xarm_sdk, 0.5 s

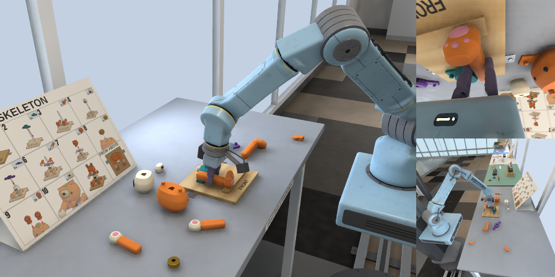R 508 315 38, 14 0 -99, 0 100 0, 23. Camera 103 1110 599, 41 -80 -44, -89 -46 0
arm.set_servo_cartesian([507.8, 315.2, 38.1, -180.0, 7.9, 179.9])
arm.set_gripper_position(271)

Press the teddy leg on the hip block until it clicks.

arm.set_servo_cartesian([507.9, 315.1, 24.0, -180.4, 7.0, 179.9])
arm.set_gripper_position(160)
